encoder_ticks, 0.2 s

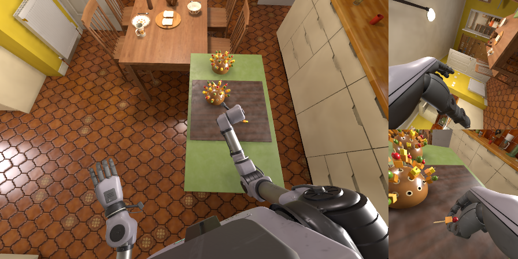R joints 1 3 96 -22 -77 78, 467 -357 74, 18 18 -97, 32 -94 -12, 1, tips 13 35 123, 21 57 125, 5 44 63, -12 42 56, -27 39 52. L joints -49 22 130 -83 -24 71, 331 315 261, 68 42 -60, -73 29 -62, 96, tips 15 12 123, 26 -105 124, 5 -106 125, -16 -106 122, -40 -102 103. Torso joints 636. Base. Camera 209 -18 840, 29 -11 -95, -35 -94 0
2060,2087,3142,1796,1174,2937,1,13,35,123,21,57,125,5,44,63,-12,42,56,-27,39,52,1495,2304,3527,1102,1776,2861,96,15,12,123,26,-105,124,5,-106,125,-16,-106,122,-40,-102,103,636,0,0,2048

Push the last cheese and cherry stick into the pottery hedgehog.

2172,2057,3017,1702,1106,2993,0,19,57,115,19,35,114,5,45,63,-12,42,56,-27,40,51,1496,2304,3527,1104,1776,2859,96,15,12,123,26,-105,124,5,-106,125,-16,-106,122,-40,-102,103,636,0,0,2048
